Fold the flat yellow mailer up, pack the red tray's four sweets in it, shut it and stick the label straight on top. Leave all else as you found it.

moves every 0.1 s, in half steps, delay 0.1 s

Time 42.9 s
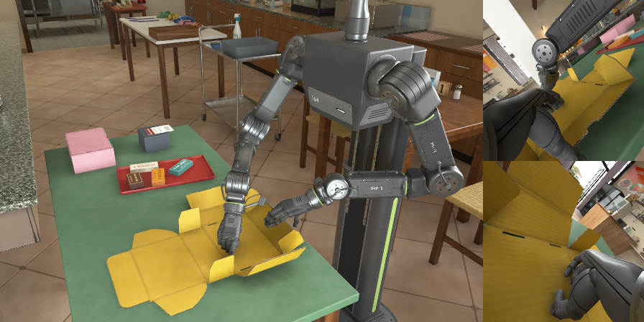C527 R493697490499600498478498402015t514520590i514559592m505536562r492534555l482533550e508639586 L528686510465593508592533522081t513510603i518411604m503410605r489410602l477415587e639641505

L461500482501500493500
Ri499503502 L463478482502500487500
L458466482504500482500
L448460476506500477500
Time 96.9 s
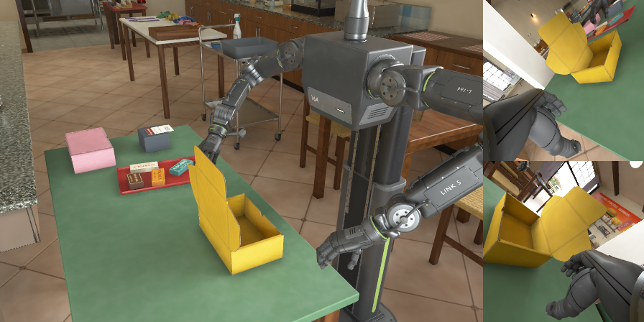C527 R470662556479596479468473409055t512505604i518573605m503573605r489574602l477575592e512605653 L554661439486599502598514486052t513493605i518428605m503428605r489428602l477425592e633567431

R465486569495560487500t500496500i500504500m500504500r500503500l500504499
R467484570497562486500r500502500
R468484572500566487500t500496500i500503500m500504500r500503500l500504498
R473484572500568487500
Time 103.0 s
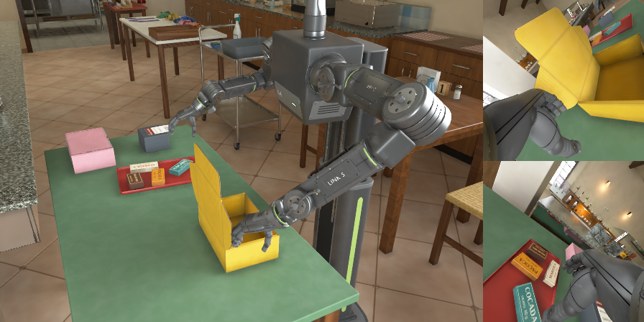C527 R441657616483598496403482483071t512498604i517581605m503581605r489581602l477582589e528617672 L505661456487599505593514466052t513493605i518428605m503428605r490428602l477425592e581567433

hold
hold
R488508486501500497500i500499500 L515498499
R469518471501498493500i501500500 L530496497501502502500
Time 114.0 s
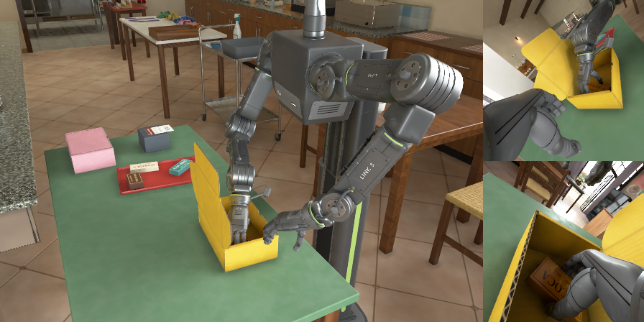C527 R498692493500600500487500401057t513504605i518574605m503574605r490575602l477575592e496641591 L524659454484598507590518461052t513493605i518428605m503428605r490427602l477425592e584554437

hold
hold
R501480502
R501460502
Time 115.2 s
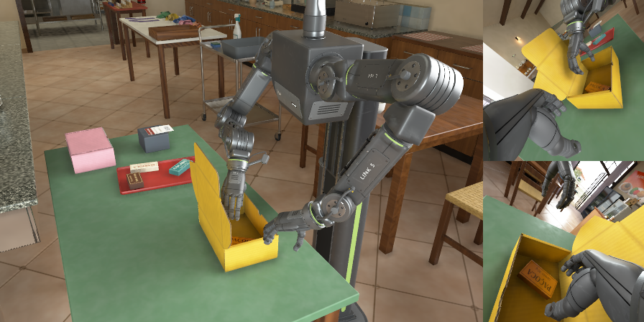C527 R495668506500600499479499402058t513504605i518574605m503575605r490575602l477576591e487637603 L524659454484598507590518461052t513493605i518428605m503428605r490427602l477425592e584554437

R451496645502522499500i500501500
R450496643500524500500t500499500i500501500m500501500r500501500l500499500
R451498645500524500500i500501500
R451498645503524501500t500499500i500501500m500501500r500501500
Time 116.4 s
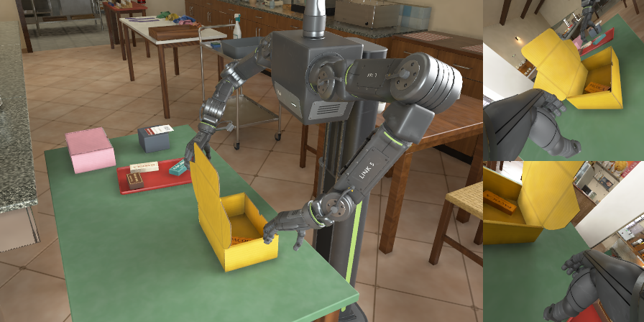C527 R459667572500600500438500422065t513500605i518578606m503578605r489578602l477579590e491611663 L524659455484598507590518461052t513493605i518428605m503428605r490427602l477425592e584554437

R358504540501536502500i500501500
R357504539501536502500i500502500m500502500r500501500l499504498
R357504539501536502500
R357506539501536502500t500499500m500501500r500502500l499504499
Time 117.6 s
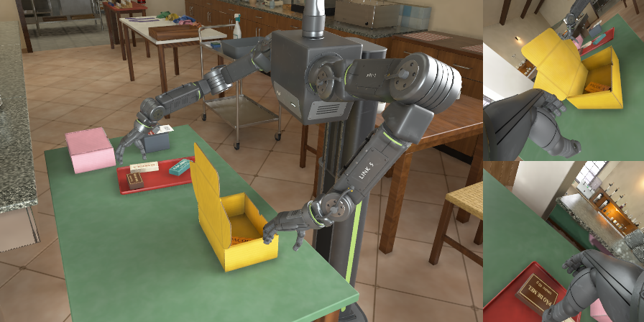C527 R397671589501600500407501463072t512497604i518582606m503581605r489582603l476582589e475613645 L524659455484598507590517461052t513493605i518428605m503428605r490427602l477425592e584554437

hold
hold
hold
R503512501
R503528501
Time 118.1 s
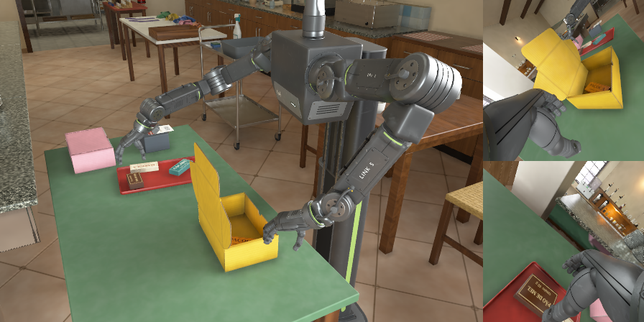C527 R396671589500600500407500462072t512497604i518582606m503581605r489582603l476582589e475613645 L524659455484598507590517461052t513493605i518428605m503428605r490427602l477425592e584554437

R502550499500498500500
R502566499500496500500
R502574499
R501576502
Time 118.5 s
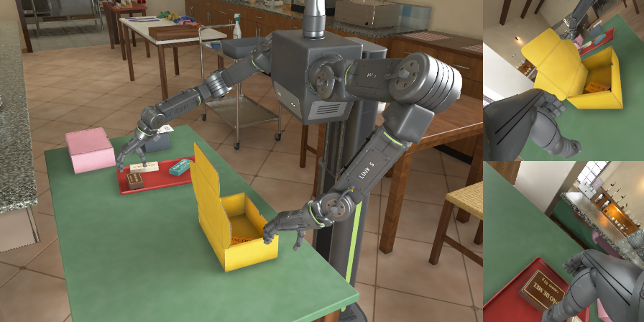C527 R397680588501600500408501461072t512497604i518582606m503581605r489582603l476582589e475616642 L524659455484598507590518461052t513493605i518428605m503428605r490427602l477425592e584554437

R501564502
R504550503
R504530503
hold
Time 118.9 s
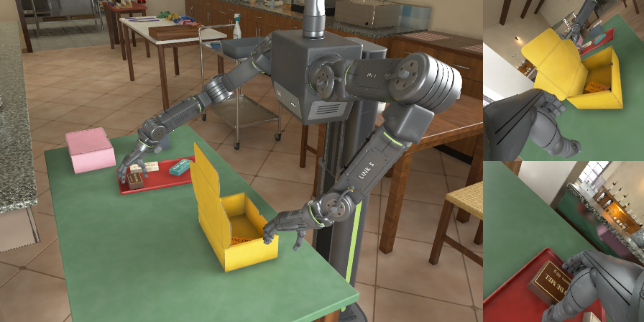C527 R397691588501600500408501461072t512497604i518582606m503581605r489582603l476582589e476620637 L524659455484598507590517461052t513493605i518428605m503428605r490427602l477425592e584554437

hold
Rt500503500i500498500m500497500r500498500l500501500
Rt500505500i500496500m500495500r500496500l500499501
Ri500496500m500495500
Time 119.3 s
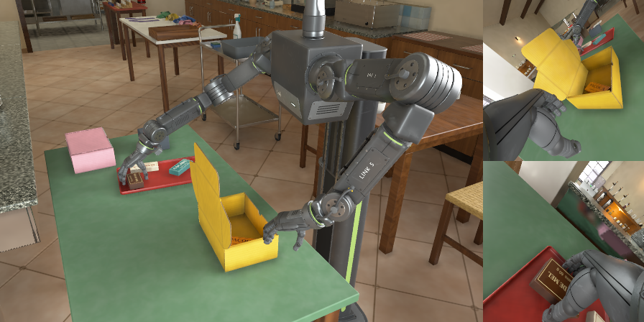C527 R397692588500600500408501461069t513499605i518581606m503580605r489581603l476583589e476621636 L524659455484598507590518461052t513493605i518428605m503428605r490427602l477425592e584554437

Rt500505500i500496500m500495500r500496500l501496502
Rt500505500i500496500m500495500r500496500
Rt500505500i500496500m500495500r500496500l500497501
Rt500504500i500496500m500495500r500496500l500496502
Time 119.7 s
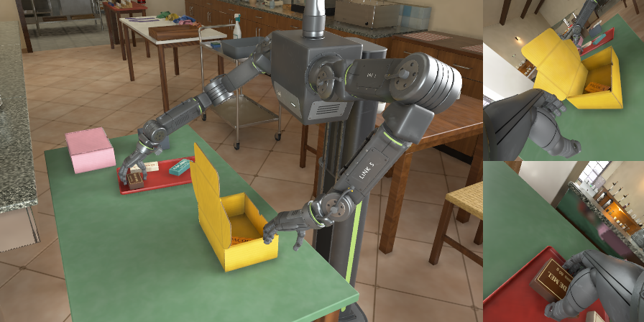C527 R397692588500600500408501461057t513505605i518575606m503574605r489576602l477579590e476621636 L524659455484598507590518461052t513493605i518428605m503428605r490427602l477425592e584554437

Rt500504500i500496500m500495500r500496500
Rt500504500i500496500m500495500r500496500l500493501
Rt500504500i500496500m501500500r500495500
Rt500499500i500496500m500501500r500495500l500495500
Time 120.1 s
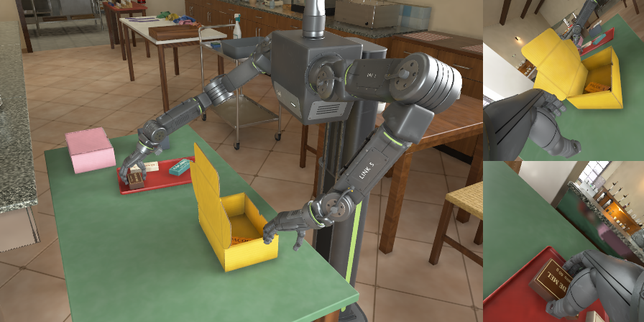C527 R397692588500600500408501461050t513508605i518571606m503569605r489571602l477573592e476621636 L524659455484598507590518461052t513493605i518428605m503428605r490427602l477425592e584554437

Ri500495500r500495500l500496500
Rt500504500i500499500m500498500r500500499l500496500
Rt500511500i500498500m500497500r500499500
Rt501516499i500497500m500496500
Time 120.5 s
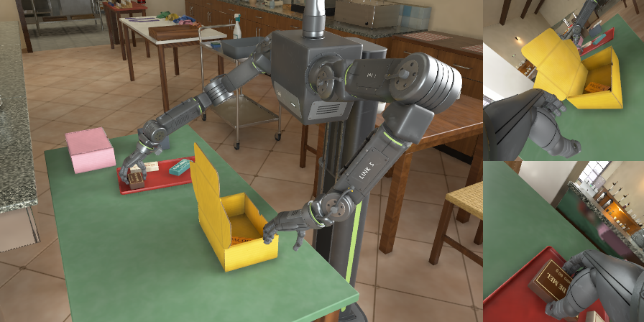C527 R397692588500600500408501461050t513507605i518569606m503570605r489568602l477567592e476621636 L524659455484598507590518461052t513493605i518428605m503428605r490427602l477425592e584554437

Rt500513499r500499500
Rt500512498i500494499m500496499
Ri500493499m500495499r500498499
Rt499511499
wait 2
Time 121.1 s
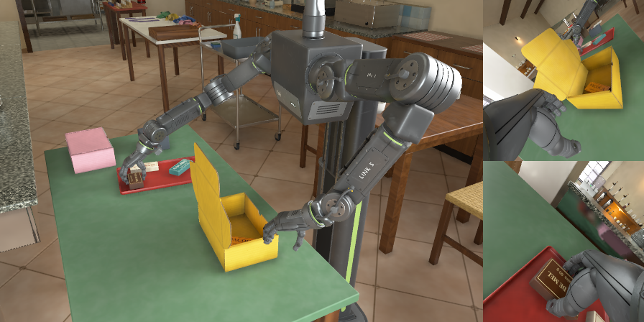C527 R397692588500600500408501461046t513509604i518569605m503568605r489568602l477567592e476621636 L524659455484598507590517461052t513493605i518428605m503428605r490427602l477425592e584554437

R501472502
R506444499498498501500
R528412494498494501500
R560398486500486500500
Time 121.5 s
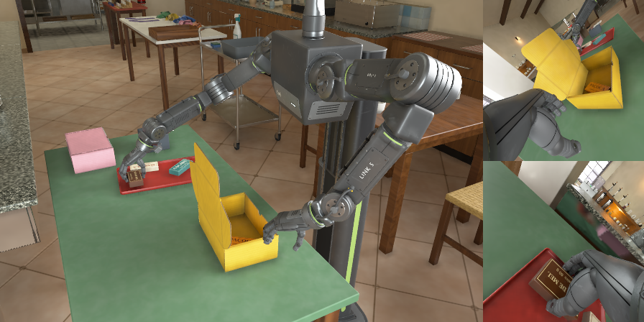C527 R397688588500600500408500461046t513509605i518569605m503568605r489568602l477567592e476620638 L524659455484598507590517461052t513493605i518428605m503428605r490427602l477425592e584554437

R597406477500478500500e526460577
R625424471500472500500
R641448467500466500500
R648464463499462498500
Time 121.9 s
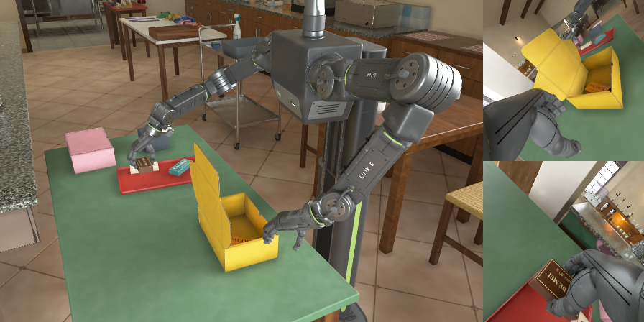C527 R410672585499600500413499451046t513509605i518568605m503568605r489568602l477567592e480614651 L524659455484598507590518461052t513493605i518428605m503428605r490427602l477425592e584554437

R652478461501460497500
R653488463501458497500
R654492462499458498500
R654494462498458496500
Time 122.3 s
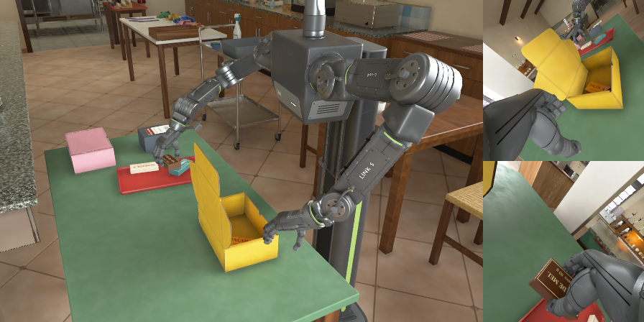C527 R436667578499600501426500432046t513509605i518568605m503568605r489568602l477567592e487610660 L524659455484598507590518461052t513493605i518428605m503428605r490427602l477425592e584554437

R654494457498458496500
R648494450501458497500t498512499i500495500m500497500
R631496427499458498500e496540468
R610498402499462498500e481564435
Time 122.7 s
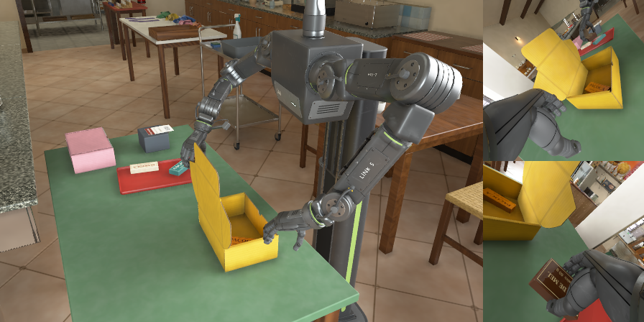C527 R462666571499600500445500416047t513509605i518569605m503568605r489568602l477567592e491611663 L524659455484598507590517461052t513493605i518428605m503428605r490427602l477425592e584554437

R586502378499466498500e472580402
R569502363499470498500e467584377
R559502357500472500500e471576361
R556502356500474500500e473564353
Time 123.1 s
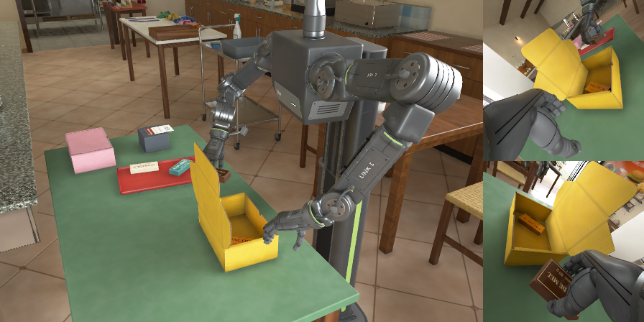C527 R478667552500600500464500407047t512509605i518569605m503569605r489568602l477567592e487624648 L524659455484598507590517461052t513493605i518428605m503428605r490427602l477425592e584554437

R556502356500474500500e479550352
R554502360498474501500e486536355
R546502379498478501500e492522377
R535500409497484499500
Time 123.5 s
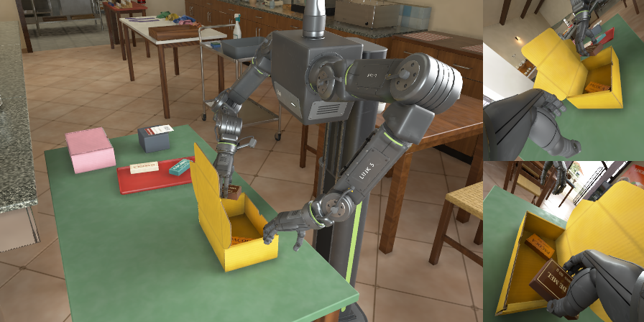C527 R487668526500600501479501402047t512509605i518569605m503569605r489568602l477567592e483633623 L524659454484598507590517461052t513493605i518428605m503428605r490427602l477425592e584554437

R522500447t500512499m501496499r501499501
R511500478497496499500
hold
R501498502
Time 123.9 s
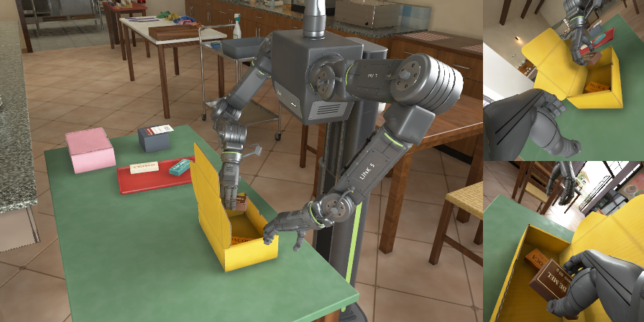C527 R492668514500600500486500401047t512509605i518569605m504568605r490569603l477567592e483635610 L524659454484598507590518461052t513493605i518428605m503428605r490427602l477425592e584554437

hold
hold
hold
R502516504
R502534504
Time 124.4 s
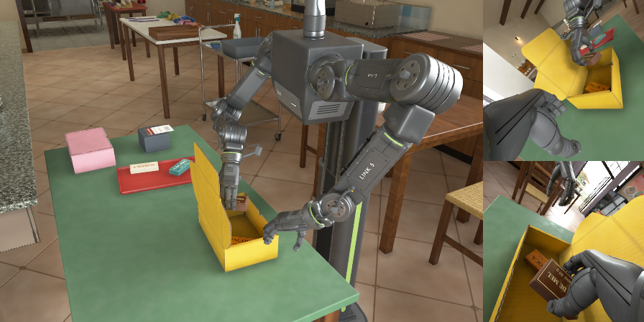C527 R492668514500600500486500401047t512509605i518569605m504568605r490568603l477567592e483635610 L524659454484598507590518461052t513493605i518428605m503428605r490427602l477425592e584554437

R500560504
R499578503t501512499r500499499l501499500
R501590502
R501590502
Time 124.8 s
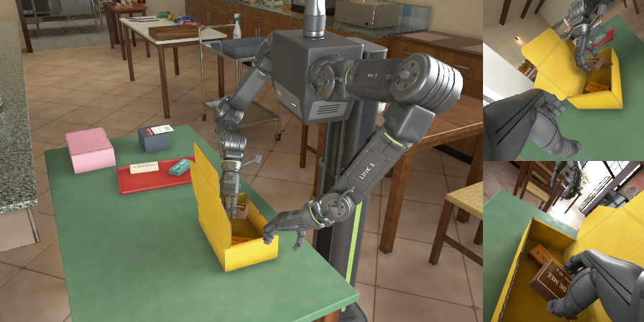C527 R492677514500600500486500401047t513509605i518569605m504568605r490568603l477567592e486637611 L524659455484598507590518461052t513493605i518428605m503428605r490427602l477425592e584554437

R502572504
R502550504t500509499i499496499m500497499l500499500
R502528504t500503500i500499500m500499500l500499500
Rt500499500i500501500m500501500r500501500l500501500
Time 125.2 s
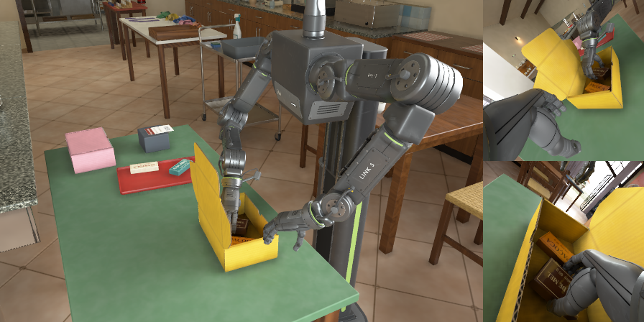C527 R492690514500600500486500401047t513509605i518569605m504568605r490568602l478567592e490639611 L524659454484598507590518461052t513493605i518428605m503428605r490427602l477425592e584554437

R501502502t500499500i500501500m500502500r500502500l500502500
Rt500498500i500502500m500502500r500503500
Rt500498500i500503500m500503500r500503500l500503500
Rt500495500i500506500m500506500r500506500l500507500
Rt499496500i500505500
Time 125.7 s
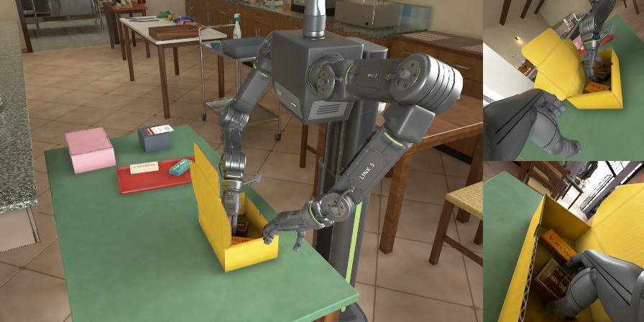C527 R492692514500600500486500401052t514506605i518571605m504571605r490571602l477569592e490640611 L524659455484598507590518461052t513493605i518428605m503428605r490427602l477425592e584554437

Rr500504500
Rl500503499
hold
hold
hold
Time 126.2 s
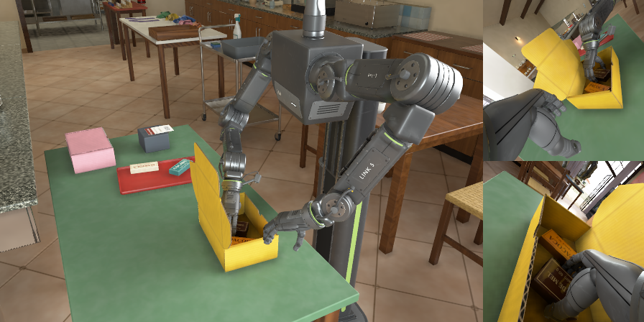C527 R492692514500600500486500401061t513502605i518576605m504576605r490576602l477578591e490640611 L524659455484598507590518461052t513493605i518428605m503428605r490427602l477425592e584554437

hold
R501482502
R501460502
R501430502
R499406507500502500500e471482502
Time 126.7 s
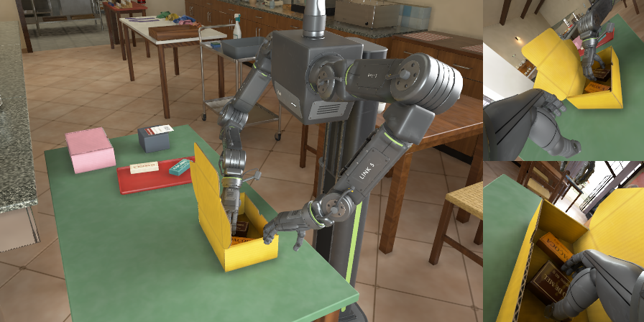C527 R492688514500600500486500401061t513502605i518576605m504576605r490576602l477578591e490639612 L524659454484598507590518461052t513493605i518428605m503428605r490427602l477425592e584554437

R496394530500510500500e472480520
R490398558502522499500
R474428596499538494500
R460458624499548489500
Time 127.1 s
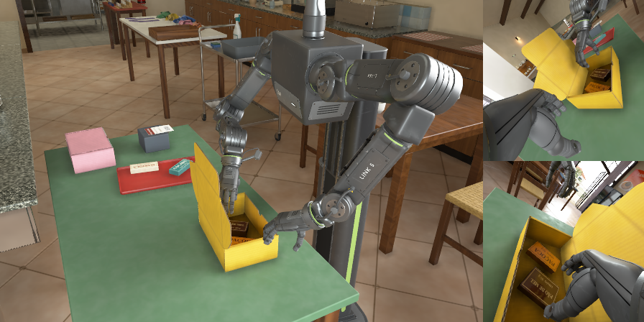C527 R491671519500600500478500402061t513502605i518576605m504576605r490576602l477578591e485636615 L524659454484598507590518461052t513493605i518428605m503428605r490427602l477425592e584554437

R450482643499556485500
R447492649499558482500
R445494650502560483500
R443494647502560483500e529438625
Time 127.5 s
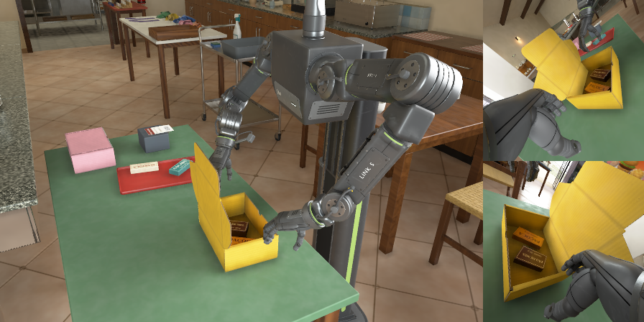C527 R482667543509600497448502414061t513502605i518576605m504576605r490576602l477578591e490633637 L524659455484598507590518461052t513493605i518428605m503428605r490427602l477425592e584554437

R439496640505562484500e526432611
R433498632506564485500e523432592
R425498613507568487500e516446564
R417500595508570489500t500501500i500499500
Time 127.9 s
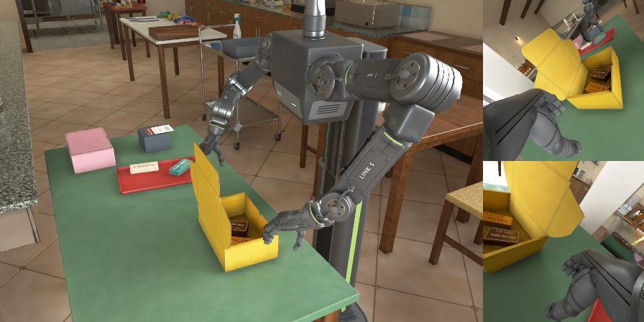C527 R471666566517598494421510439061t513502605i518576605m504576605r490576602l477578591e494622656 L524659455484598507590518461052t513493605i518428605m503428605r490427602l477425592e584554437

R412502577509572488500
R411504566510572490500
R410504560511572492500e472488490
R409504558512572493500e456474490
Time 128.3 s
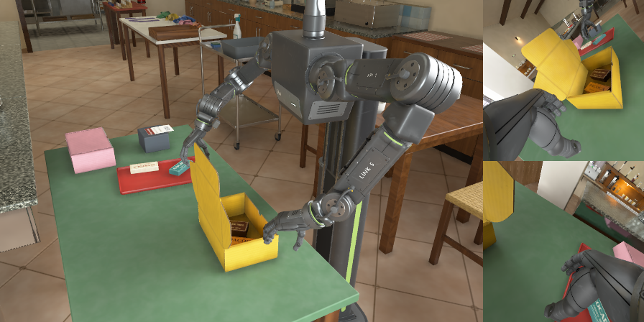C527 R456666579521597491404519478060t513503605i518575605m504576605r490576602l477578591e495618661 L524659455484598507590518461052t513493605i518428605m503428605r490427602l477425592e584554437

R409504558513572495500e441458487
R411504557512572498500m500499500e425434484
R411504557513572500500e413414479
R411502557514572501500e409402470
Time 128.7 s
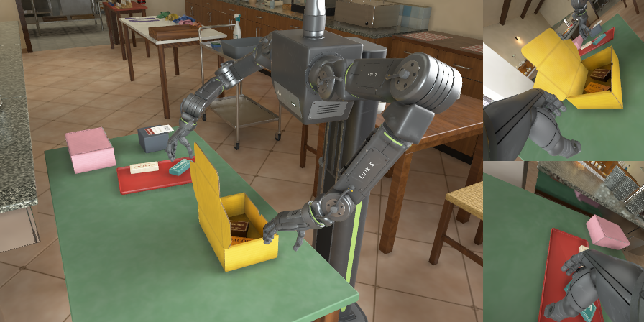C527 R441668588520597489405522521060t513503605i518575605m504576605r490576602l477578591e485611659 L524659455484598507590517461052t513493605i518428605m503428605r490427602l477425592e584554437

R411502562517574502500e415404460
R411500562518574504500e425416450
R409500563517576507500e433430439
R407500564518574508500r500499500l500499500e441444432
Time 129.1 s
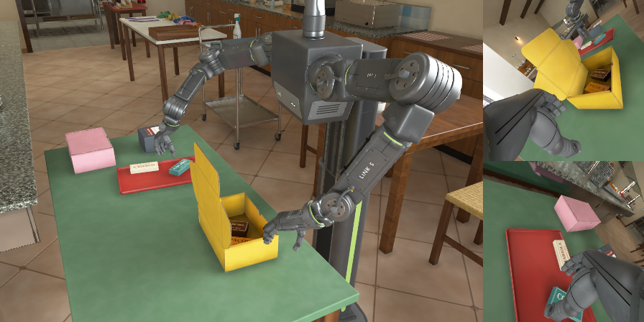C527 R425669598515598490423518562059t513503605i518575605m504575605r490576602l477578591e471595652 L524659455484598507590517461052t513493605i518428605m503428605r490427602l477425592e584554437

R402502567517574511500e449462427
R398506569517572511500e454480418
R409508563514562513500e463494422
R427508551512548514500l499503499e472498431
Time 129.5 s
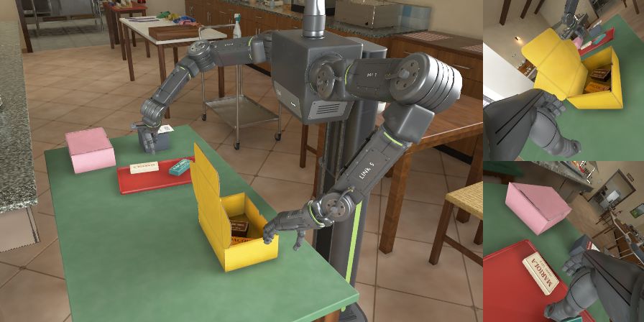C527 R407670610506600496457507590059t513503605i518575605m504575605r490575602l478574592e462588640 L524659455484598507590517461052t513493605i518428605m503428605r490427602l477425592e584554437

R457504530508528511500e480500450
R482502512506512506500e492500473
hold
hold
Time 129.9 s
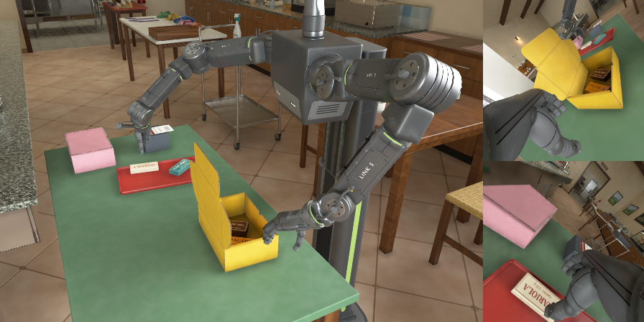C527 R399670615500600500473500596059t513503605i518575605m504575605r490575602l478575592e458587632 L524659455484598507590518461052t513493605i518428605m503428605r490427602l477425592e584554437

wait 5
R503500501
hold
hold
R501514502
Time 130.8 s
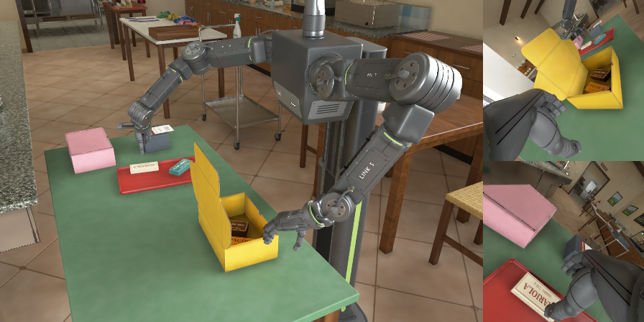C527 R399671615500600500473500596059t513503605i518575605m504575605r490575602l477575592e458587631 L524659455484598507590518461052t513493605i518428605m503428605r490427602l477425592e584554437

R501528502e496508480
R500550500e496522468
R500564500e497536461
R502574499
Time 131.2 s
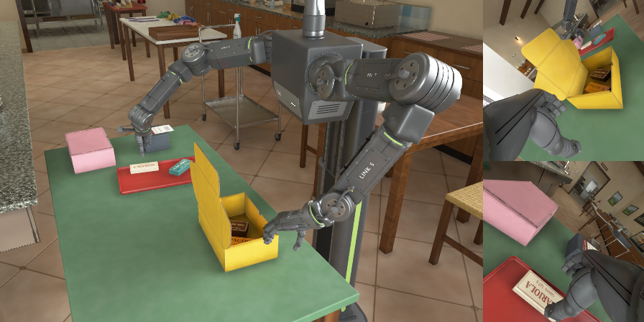C527 R399675615500600500473500596059t513503605i518575605m504575605r490575602l477575592e457589628 L524659455484598507590518461052t513493605i518428605m503428605r490427602l477425592e584554437

R503576501
R503562501
R504546503
R501524502
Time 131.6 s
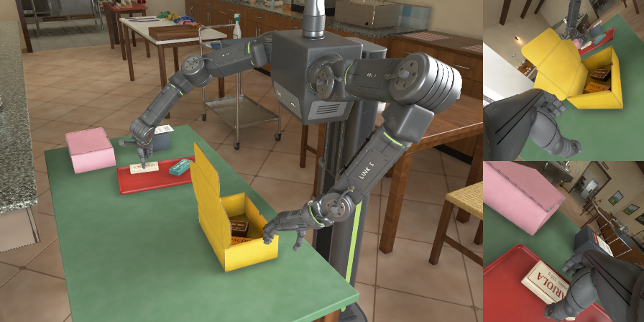C527 R399688615501600500473500596059t513503605i518575605m504575605r490575602l477575592e458598622 L524659455484598507590517461052t513493605i518428605m503428605r490427602l477425592e584554437

hold
hold
Rt500502500i500497500m500497500r500497500l499498500
Rt500505500i500495500m500495500r500495500l499496500
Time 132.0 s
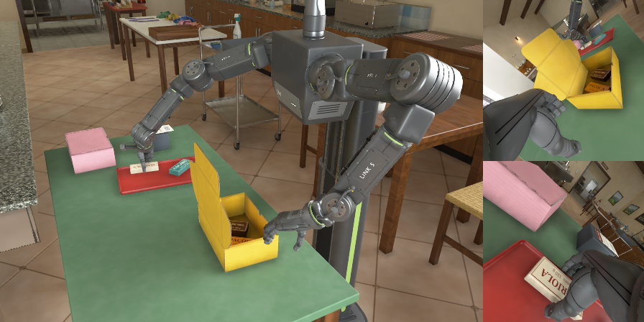C527 R399691615500600500473500596059t513503605i518575605m503575605r490575602l477575592e459600620 L524659455484598507590518461052t513493605i518428605m503428605r490427602l477425592e584554437

Ri500495500r500495500l500496500
R503502501t500505500i500494500m500495500r500495500l500499499
Rt500504500i500499500m500495500r500495500l499502499
Rt500504500m500495500r500495500l499503498
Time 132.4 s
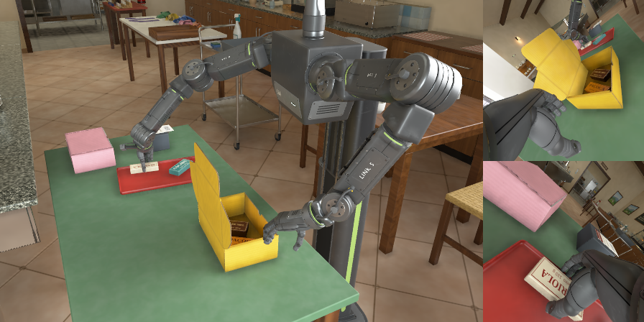C527 R399691615500600501473499596051t513508605i518574605m503570605r490570602l478568593e459601620 L524659455484598507590518461052t513493605i518428605m503428605r490427602l477425592e584554437

Rt500504500m500495500r500495500l499508498
Rt500504500m500495500r500495500
Rt500501500i500498500m500501500r500499500
Rt500506499i500495500m500501500
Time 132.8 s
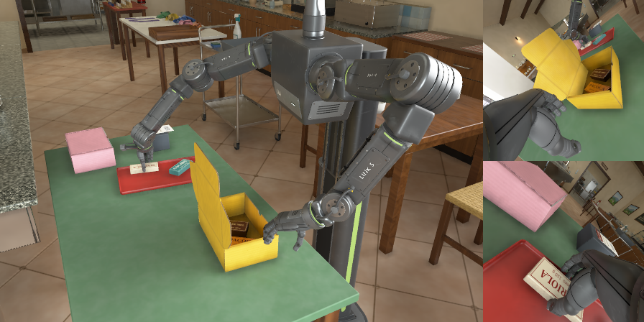C527 R399691615500600501473499596047t513510605i518574605m503565605r490565602l477573592e459601620 L524659455484598507590518461052t513493605i518428605m503428605r490427602l477425592e584554437

Rt500508499i500494500m500500499
Rm500499500r500499500
Rm500498500r500499500
Rt499506500i500494501m500496500
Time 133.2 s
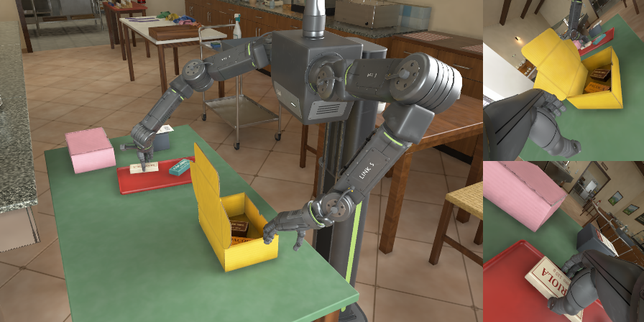C527 R399691615500600501473499596045t514513604i518574605m503567605r490566602l477576591e459601620 L524659455484598507590518461052t513493605i518428605m503428605r490427602l477425592e584554437

hold
Ri500494500
hold
R503488501t499508499i500493500m500495499r500498500
R503462501
R516430491498492501500t499509498i500494500l500499500
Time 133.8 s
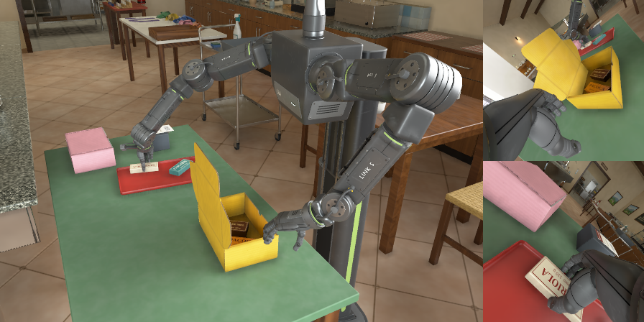C527 R399691615500600501473499596043t514513605i518571605m503567605r490566602l477576591e459600620 L524659455484598507590518461052t513493605i518428605m503428605r490427602l477425592e584554437

R543404474500478500500t499511498i500496500m501494499r500497500
R576402455499458498500t499512498i500496500m501493499
R604418439498442496500l500499500
R615442431494432494500
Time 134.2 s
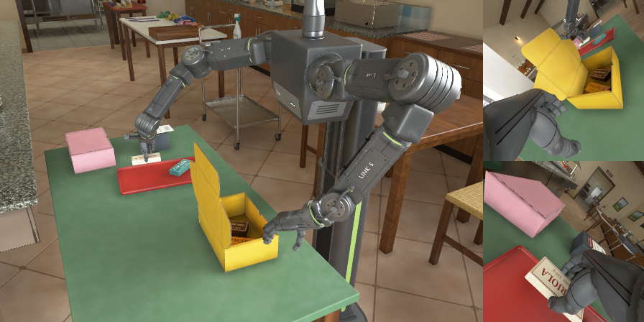C527 R405677611500600500462500592040t514514604i518568605m503566605r489566602l477575592e458588631 L524659455484598507590518461052t513493605i518428605m503428605r490427602l477425592e584554437

R618462427494426494500e515462544
R614476429494424494500e513474532
R611486431494422494500e510482522
R610492434495422496500e509492520
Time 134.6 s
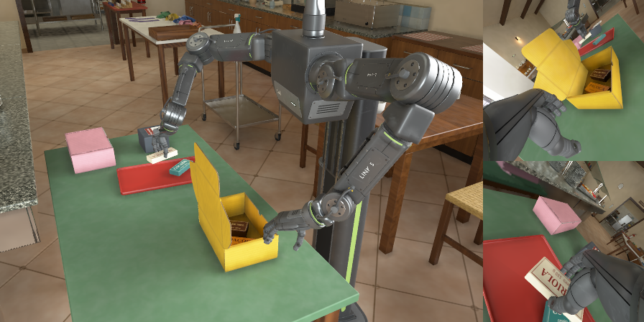C527 R424669599502600499427503569040t514514604i518567606m504566606r489566602l477574592e461580641 L524659455484598507590518461052t513493605i518428605m503428605r490427602l477425592e584554437

R608492435494422497500e506492515
R608494435495420498500e503500505
R608492435494420501500e499500498
R608492435495422503500e499512498
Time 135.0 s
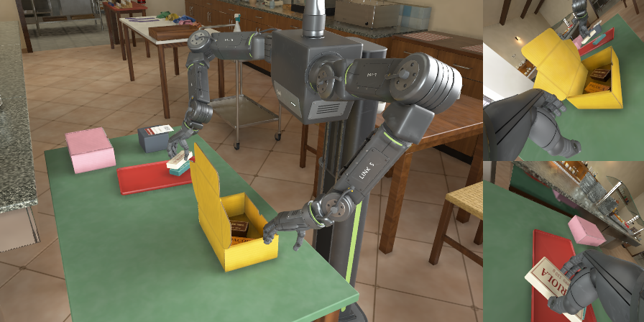C527 R443668587505600498404505528040t514514604i518567606m504566606r489566603l477574592e462579643 L524659455484598507590517461052t513493605i518428605m503428605r490427602l477425592e584554437

R610492434496422502500e506534506
R609494428496422502500e502544492
R605494416497422504500
R594494397497424504500
